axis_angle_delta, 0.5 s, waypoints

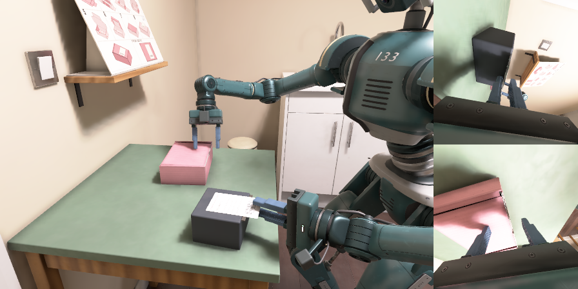R 505 -235 859, 4 38 -92, -98 20 4, 66. L 409 143 858, 75 -66 -6, 5 -3 100, 16. Base. Camera 541 651 1217, -7 -92 -37, -100 9 -2

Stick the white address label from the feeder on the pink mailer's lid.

right position: 0.0 0.0 -0.6; rotation: -0.10 1.00 0.00 0.9; gripper: 6.6
left position: 0.6 -0.3 0.0; rotation: 0.54 0.53 0.65 0.2; gripper: 0.6
base: 0.0 0.0 0.0
